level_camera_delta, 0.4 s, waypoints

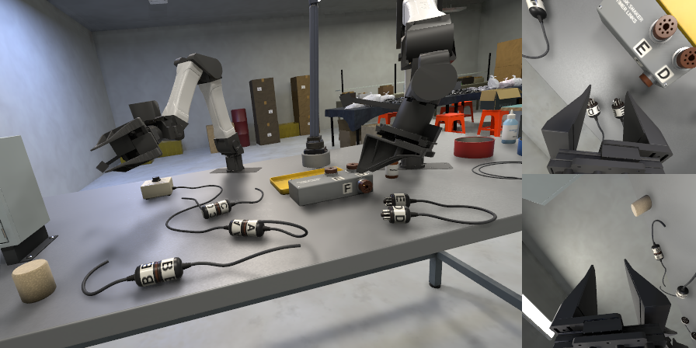R -357 83 591, 0 5 -100, 30 95 5, 50. L 199 158 550, -38 92 6, 64 21 74, 58. Camera 250, -3 26 97, 99 12 0

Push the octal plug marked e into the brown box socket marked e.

R500500500500500500500 L556519484526454507500
